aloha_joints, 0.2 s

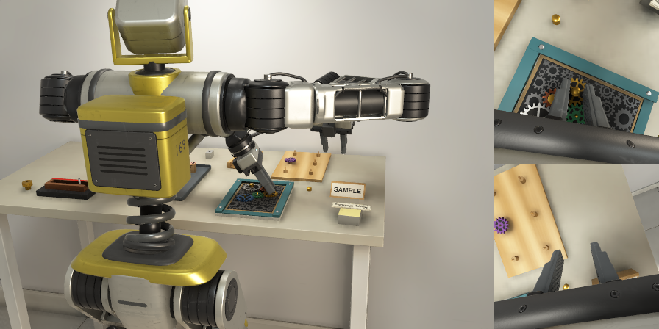R joints 84 63 -90 108 -114 71 55, 503 -304 905, 40 -5 -91, -12 -99 0, 40. L joints 70 8 -93 98 61 -57 -164, 361 -150 834, 10 -50 -86, -98 -21 0, 20. Torso joints 384. Base. Camera -914 -451 1387, 90 26 -35, 26 -96 -3
[1.216, 0.136, -1.624, 1.717, 1.069, -1.001, -2.862, 0.18, 1.462, 1.108, -1.578, 1.878, -1.990, 1.235, 0.967, 0.36, 0.384, 0.000, 0.000, 0.000]

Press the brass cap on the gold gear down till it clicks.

[1.217, 0.136, -1.622, 1.718, 1.071, -1.003, -2.861, 0.24, 1.462, 1.108, -1.578, 1.878, -1.990, 1.235, 0.967, 0.36, 0.384, 0.000, 0.000, 0.000]
